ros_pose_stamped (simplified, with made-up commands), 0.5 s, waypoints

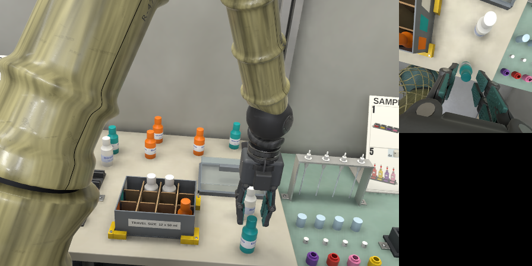R 353 -682 110, 0 0 -100, -39 -92 0, 42. Camera -192 -316 639, 81 -34 -47, -35 -93 7
pose: {position: {x: 0.3528, y: -0.6823, z: 0.1103}, orientation: {x: 0.980, y: -0.197, z: 0.001, w: 0.000}}
gripper: {position: 0.0417}

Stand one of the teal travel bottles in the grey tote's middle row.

pose: {position: {x: 0.3544, y: -0.6837, z: 0.0923}, orientation: {x: 0.981, y: -0.196, z: 0.002, w: 0.000}}
